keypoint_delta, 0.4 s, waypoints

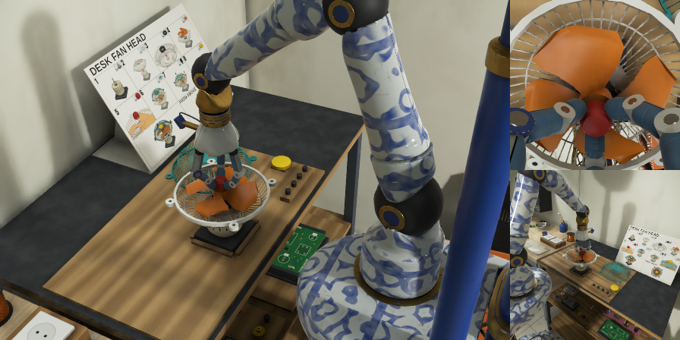R -104 802 1006, -2 100 1, 89 1 46, 20, tips 0 -17 146, 16 9 145, -17 9 145. Base. Camera 960, -2 61 79, 100 4 0

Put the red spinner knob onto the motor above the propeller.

R499502502514501526492500475t499507497i490496495m511494495 B500500500
